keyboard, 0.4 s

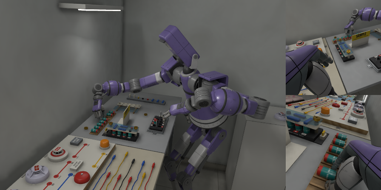R -240 742 1494, 37 93 -8, -24 1 -97, 14, tips 15 27 124, 16 68 126, 7 44 74, -10 41 66. L 199 520 1075, 10 91 41, 97 0 -24, 96, tips 15 12 123, 21 -106 124, 4 -106 125, -13 -107 122. Base. Camera 1582, 2 35 94, 100 -5 0

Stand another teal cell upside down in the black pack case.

R> x5 thumb 0 6 0 index 1 -2 0
